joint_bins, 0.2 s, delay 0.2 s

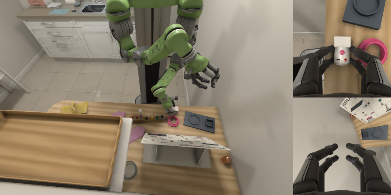R joints -36 17 85 38 61 -118 -150, 510 223 1266, 31 66 -68, -43 -54 -72, 20, tips 18 -18 146, 18 18 147, -18 18 146, -18 -18 146. L joints -33 -37 74 55 22 -130 -111, 377 130 827, 5 46 -89, 99 -12 0, 36, tips 18 26 148, 18 -26 148, -18 -26 147, -18 25 147. Torso joints 737. Base. Camera 895 -57 1706, -59 -1 -81, 3 100 -3

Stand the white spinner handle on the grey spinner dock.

128 128 128 128 128 128 128 40 128 128 128 128 128 128 128 128 128 128 128 128 128 128 128 128 128 128 128 38 128 126 127 128 131 126 128 131 126 128 125 128 128 128 128 128
